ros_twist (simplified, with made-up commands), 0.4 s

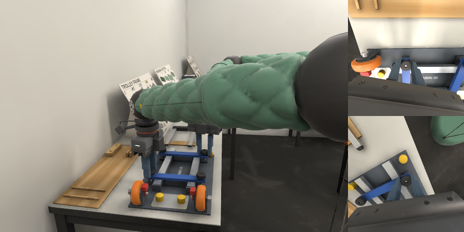R 699 74 852, 0 0 -100, -97 24 0, 27. L 852 235 849, 0 0 -100, -24 -97 0, 27. Base. Camera 645 860 1218, 19 -94 -29, -98 -19 -3

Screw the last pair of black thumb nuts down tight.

right_twist: {linear: {x: 0.000, y: 0.000, z: 0.006}, angular: {x: 0.00, y: 0.00, z: -0.73}}
right_gripper: {position: 0.000}
left_twist: {linear: {x: -0.002, y: 0.001, z: -0.007}, angular: {x: 0.00, y: 0.00, z: 0.01}}
left_gripper: {position: 0.000}
cmd_vel: {linear: {x: 0.000, y: 0.000}, angular: {z: 0.000}}
